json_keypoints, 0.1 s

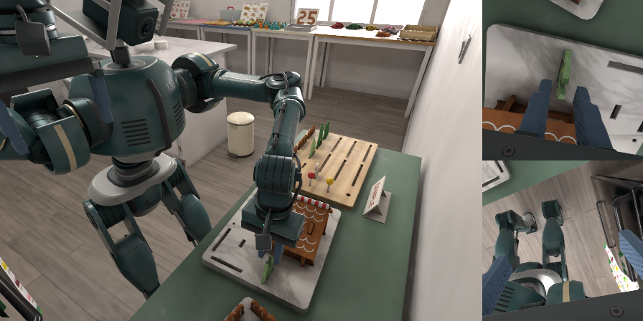R 270 -239 393, 0 0 -100, 0 -100 0, 110. L 506 -34 89, 0 0 -100, -98 -18 0, 24. Base. Camera 700 -355 573, -54 64 -55, 77 64 -1
{"right": {"points": [269.6, -239.5, 512.7, 269.7, -174.4, 392.8, 269.6, -304.4, 392.6]}, "left": {"points": [505.4, -33.3, 209.3, 484.3, -37.9, 89.2, 527.3, -30.0, 89.4]}, "base": [0.0, 0.0, 0.000]}

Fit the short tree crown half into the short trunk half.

{"right": {"points": [269.6, -239.5, 512.7, 269.7, -174.4, 392.8, 269.6, -304.4, 392.7]}, "left": {"points": [503.9, -23.5, 257.6, 482.6, -28.0, 137.6, 525.6, -20.1, 137.6]}}
